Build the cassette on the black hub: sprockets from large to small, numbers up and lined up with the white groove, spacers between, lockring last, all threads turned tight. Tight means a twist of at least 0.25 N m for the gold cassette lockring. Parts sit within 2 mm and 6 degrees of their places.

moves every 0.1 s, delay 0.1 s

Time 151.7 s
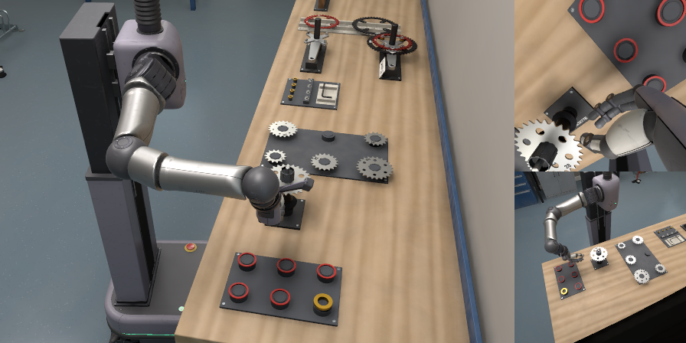C538 R510698470523534591491594467021t513521606i520559607m505550603r492534556e431665467

Rt500472497i494525496m501491466
Rm501498476
Ri496507498m500500489
Rm500499495
hold
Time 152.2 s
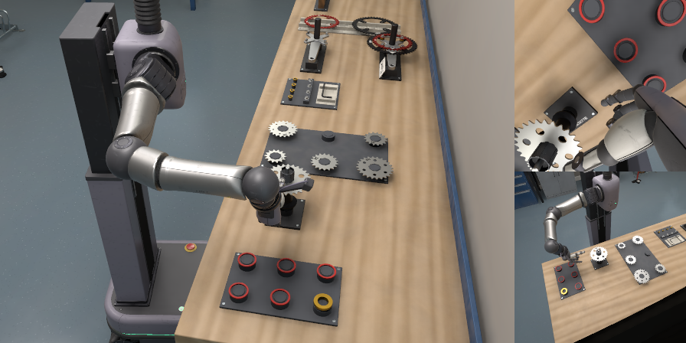C538 R510698470523534591491594467059t513491604i514588604m505537564r492534556e431665467

Rt500502500
R501501498496498501500t500513501i500491501
R502504494489494502500t500516501i500489501
R504509489479488503500t500514501i500488501
R506514484469482504500t500501500i500497500
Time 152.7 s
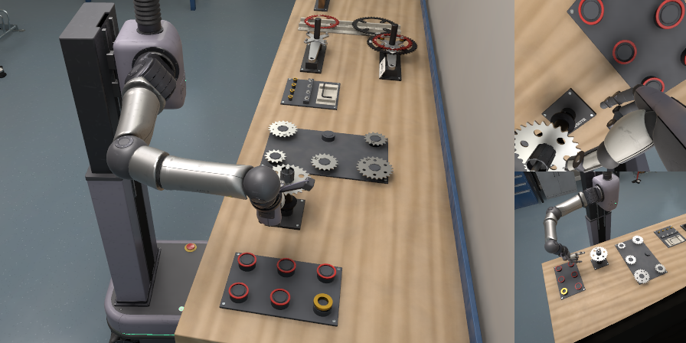C538 R510699469521537590491593464046t513500605i513581605m505536562r492534556e431664467

R507517480461477503500t500509500i500490501m500500499r500500499
R507520477455474502500t500503500i500495500m500501500r500501500
R507521476452472498500m500500501r500501500
R506522476451472495500t500501500i500498500m500500501
R505523477453472491500t501513499i501488499m500500498r500500498
